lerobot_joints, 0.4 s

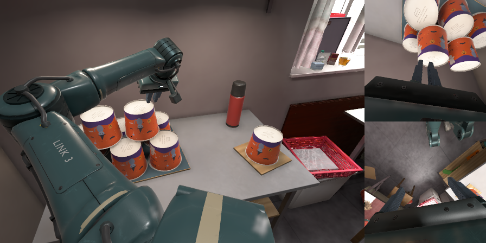R joints -7 128 28 125 -49 81 -136, 317 -269 1006, 0 0 -100, 0 100 0, 110. L joints 107 65 -100 93 -116 87 -113, 540 474 944, 35 43 -83, -67 74 10, 14. Torso joints 276. Base. Camera 7 215 1259, 79 23 -57, 28 -96 0
{"right_j1.pos": -7.2, "right_j2.pos": 128.4, "right_j3.pos": 27.6, "right_j4.pos": 125.4, "right_j5.pos": -49.2, "right_j6.pos": 81.1, "right_j7.pos": -135.9, "right_grip.pos": 100, "left_j1.pos": 106.7, "left_j2.pos": 65.5, "left_j3.pos": -100.2, "left_j4.pos": 92.8, "left_j5.pos": -115.7, "left_j6.pos": 87.2, "left_j7.pos": -113.4, "left_grip.pos": 13, "t1.pos": 276.3, "forward.pos": 0.0, "left.pos": 0.0, "turn_left.pos": 0.0}

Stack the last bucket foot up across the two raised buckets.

{"right_j1.pos": -7.3, "right_j2.pos": 128.3, "right_j3.pos": 27.5, "right_j4.pos": 125.5, "right_j5.pos": -49.3, "right_j6.pos": 81.0, "right_j7.pos": -135.8, "right_grip.pos": 100, "left_j1.pos": 103.6, "left_j2.pos": 54.5, "left_j3.pos": -101.5, "left_j4.pos": 97.6, "left_j5.pos": -117.6, "left_j6.pos": 83.1, "left_j7.pos": -107.0, "left_grip.pos": 13, "t1.pos": 276.9, "forward.pos": -0.1, "left.pos": -0.1, "turn_left.pos": 0.0}
